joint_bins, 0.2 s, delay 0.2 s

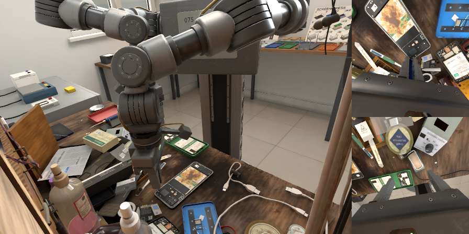R joints 108 19 -108 135 -70 3 48, 370 -140 93, 0 0 -100, -41 -91 0, 88. L joints 96 -11 -114 55 -72 19 82, 588 -19 43, 0 0 -100, 97 24 0, 8. Torso joints 630. Base. Camera 912 215 425, -80 -39 -47, -38 92 -11

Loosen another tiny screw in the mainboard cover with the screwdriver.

132 129 130 129 128 132 129 204 131 129 128 132 128 130 213 0 122 128 128 128
